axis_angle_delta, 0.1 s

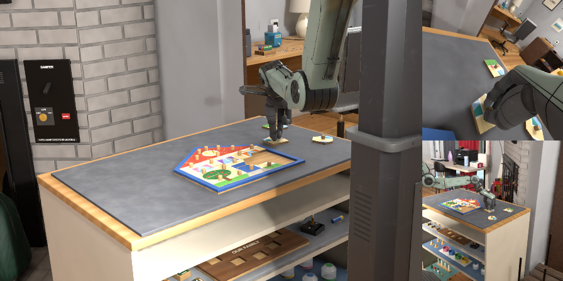R 637 -249 38, 0 1 -100, 66 -75 0, 4, tips 20 43 149, 31 65 150, 8 67 150, -13 49 79. Base. Camera -801 851 615, 82 -48 -31, -52 -85 -5

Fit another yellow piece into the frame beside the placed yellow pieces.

position: 0.0 0.0 0.8; gripper: 0.0; thumb: 0.0 0.5 -0.1; index: 0.0 0.2 0.0; middle: 0.0 -0.4 0.0; ring: 0.0 0.0 -0.2
base: 0.0 0.0 0.0
